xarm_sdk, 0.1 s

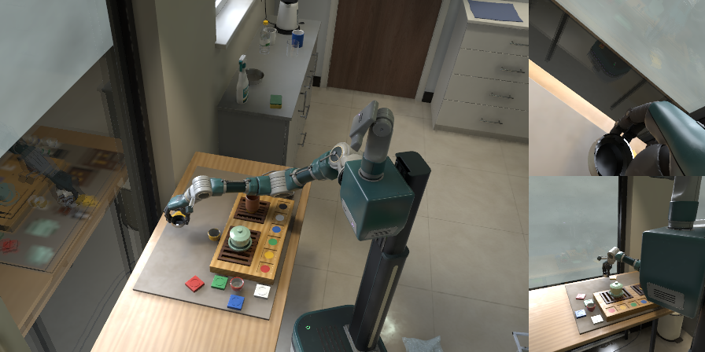R 664 -351 78, 0 -1 -100, 90 -44 1, 51, tips 15 14 125, 24 80 125, 6 79 125, -10 40 60, -21 40 55. Base. Camera 703 1066 1538, -20 -73 -66, -97 23 4
arm.set_servo_cartesian([663.8, -351.2, 78.2, 179.5, 0.4, 64.0])
arm.set_gripper_position(452)
arm.move_thumb(15.1, 13.7, 124.5)
arm.move_index(24.0, 80.3, 125.5)
arm.move_middle(5.7, 79.2, 125.1)
arm.move_ring(-9.7, 40.0, 60.2)
arm.move_little(-21.0, 39.5, 54.8)
base.move(0.0, 0.0, 0.0)

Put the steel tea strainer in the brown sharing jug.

arm.set_servo_cartesian([605.8, -357.6, 105.5, 179.9, 0.4, 64.0])
arm.set_gripper_position(322)
arm.move_thumb(17.1, 39.7, 119.0)
arm.move_index(23.0, 65.8, 123.5)
arm.move_middle(5.7, 66.7, 122.1)
arm.move_ring(-9.7, 40.6, 57.5)
arm.move_little(-20.8, 39.4, 53.4)
base.move(-0.2, -0.1, 0.0)
